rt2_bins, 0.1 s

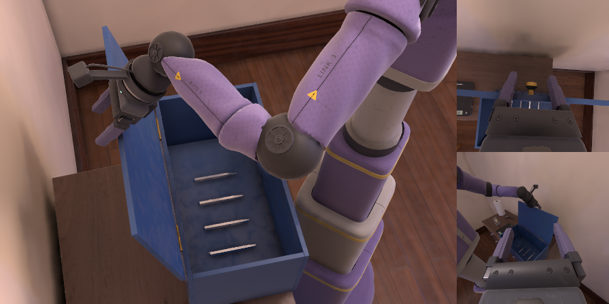R 320 -66 1456, 4 100 -7, 100 -3 5, 68. L 356 388 1262, 48 44 -76, 68 -74 0, 52. Camera -57 743 2015, 25 -46 -85, -86 -51 3

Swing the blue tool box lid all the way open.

0 128 128 128 128 128 128 0 122 122 138 131 124 128 13
